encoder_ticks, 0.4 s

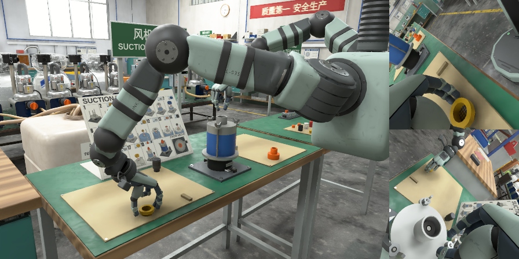R joints 131 18 42 92 10 -34 -71, 518 -13 225, -1 0 -100, 22 98 0, 9, tips 12 24 104, 13 55 105, 5 37 62, -8 34 55. L joints 118 44 -13 82 -31 -51 -115, 415 391 16, 0 0 -100, 4 100 0, 49, tips 13 -9 104, 20 -70 105, 5 -70 105, -8 -34 55. Torso joints 744. Base. Camera -164 769 416, 70 -67 -26, -69 -73 1
3538,2252,2529,3094,2163,1660,1245,9,12,24,104,13,55,105,5,37,62,-8,34,55,3389,2543,1900,2978,1695,1463,741,49,13,-9,104,20,-70,105,5,-70,105,-8,-34,55,744,0,0,2048

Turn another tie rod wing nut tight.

3423,2131,2491,2793,2030,1297,1005,9,12,24,104,13,54,105,5,37,63,-8,34,55,3390,2543,1899,2979,1695,1464,741,49,13,-9,104,20,-70,105,5,-69,105,-8,-34,55,744,0,0,2048
